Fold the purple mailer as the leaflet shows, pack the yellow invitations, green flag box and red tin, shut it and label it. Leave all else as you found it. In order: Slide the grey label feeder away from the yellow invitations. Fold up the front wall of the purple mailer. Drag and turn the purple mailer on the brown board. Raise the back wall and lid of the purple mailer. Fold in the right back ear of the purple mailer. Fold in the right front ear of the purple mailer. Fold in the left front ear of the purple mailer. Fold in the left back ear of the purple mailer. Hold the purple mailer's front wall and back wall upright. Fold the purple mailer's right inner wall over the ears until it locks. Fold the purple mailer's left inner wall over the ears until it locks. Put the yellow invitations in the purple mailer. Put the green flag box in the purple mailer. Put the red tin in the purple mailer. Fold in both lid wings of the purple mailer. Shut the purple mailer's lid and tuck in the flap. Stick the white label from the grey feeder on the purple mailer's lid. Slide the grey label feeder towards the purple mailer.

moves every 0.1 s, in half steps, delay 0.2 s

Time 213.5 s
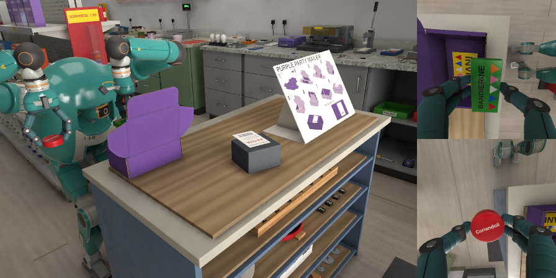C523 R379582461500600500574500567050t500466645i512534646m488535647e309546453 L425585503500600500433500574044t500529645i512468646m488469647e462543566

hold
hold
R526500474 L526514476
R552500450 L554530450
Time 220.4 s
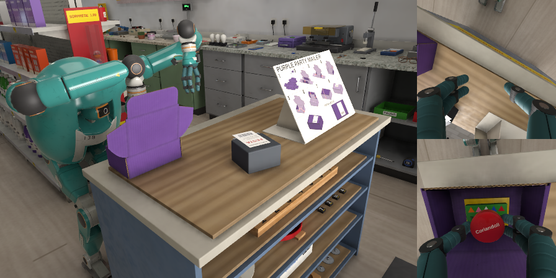C523 R439599491500600500573500568050t500466645i512534646m488535646e372553462 L478579570507598480536516592062t500540646i512461647m488461647e474548651

R500528500t500499500i500501500m500501500
R500512500t500498500i500502500m500502500
R500504500t500497500i500504500m500503500
Rt500496500i500505500m500504500
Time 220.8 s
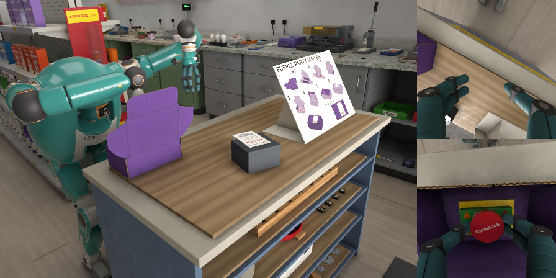C523 R439607491500600500573500568053t500465645i512534647m488536646e372558461 L478579570507598480536516592062t500540646i512461647m488461647e474548651

Rt500492500i500507500m500507500
Rm500505500
hold
hold
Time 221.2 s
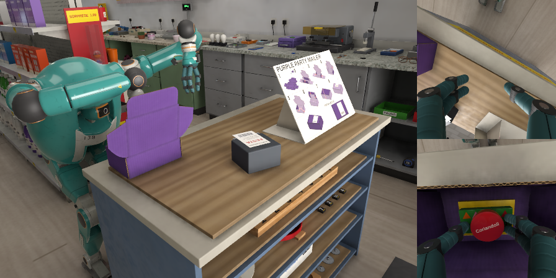C523 R439607491500600500573500568064t500459645i512540647m488541646e371558461 L478579570507598480536516592062t500540646i512461647m488461647e474548651

hold
R500468500 L504500460498524498500t500496500i500504500m500504500e516502468
R498436498500500498500t500505500i500496500m500495500 L509498422496546496500t500493500i500507500m500507500e532508432
R490422484502496490500t500512500i500488500m500488500 L513498406496556494500t500496499i500503499m500503499e533510420
R478426466502492482500t500512500i500488500m500488500 L513498406494556494500t500497500i500503500m500503500
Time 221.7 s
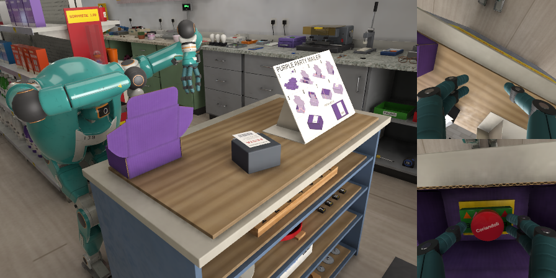C523 R439602491500600500573500568069t500456645i512542646m488542646e371555461 L478579564505598478547517587059t500538646i512463647m488462647e477548644

R460436442502482470500t500507500i500493500m500493500e402482455 L511496406494556494500t500495500i500505500m500505500
R443448426502472460500t500504500i500497500m500497500e368492447 L511498406494556494500
R437452416498462462500t500503500i500497500m500497500 L513498406494556494500t500495500i500505500m500505500
R441452414494454472500i500498500m500498500 L513498408494554494500i500502500
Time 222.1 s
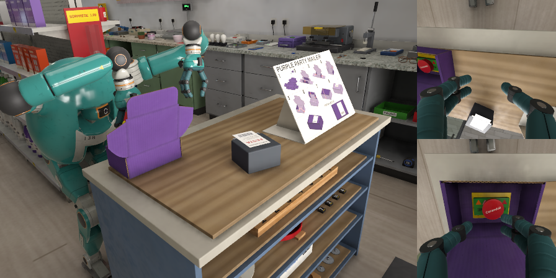C523 R433587482518598502565487575047t500467645i512532647m488532646e352551453 L481578543498597474579517559048t500533646i512468646m488468647e483551625

R453462408492448486500t500507498i500494499m500495499 L513500408494554494500t500493498i500505499m500506499
R465470398492442496500t500502500i500499500m500499500 L513498408494556494500t500499500i500501500m500501500
R473482390492440502500t500505499i500496499m500496499 L513498406494556494500t500501500
R477492396492444504500t500498501i500500501m500500501 L513500414494552494500m500499500
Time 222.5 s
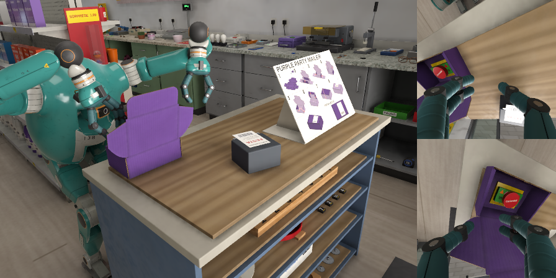C523 R422578463533594507532482593039t500472645i512528646m488528646e333552449 L483578523490596472596516521038t500527645i512472646m488473646e483553604

R488500438494464502500e506496502 L508500448496532496500
R498500480e504496502 Le496494482
R500498500e502498500 L500498502
L500498502498500498500
